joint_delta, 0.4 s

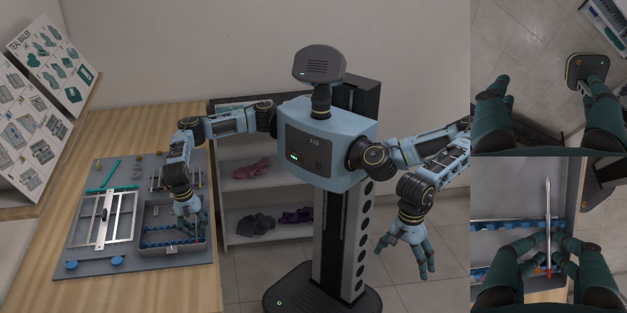R joints 87 34 -84 84 96 -95 -92, 505 -131 35, -12 10 -99, -79 60 16, 9, tips 19 -13 130, 19 13 131, -19 13 131, -19 -13 131. L joints 51 134 -47 132 117 -81 96, 252 441 111, 0 0 -100, 0 -100 0, 112, tips 19 66 131, 19 -66 131, -19 -66 131, -19 66 131. Torso joints 601. Base. Camera 1131 837 980, -55 -66 -51, -74 67 -6

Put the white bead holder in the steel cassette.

R519501513495513475500501t500500500i500501500m500500500r500500500 B500500500
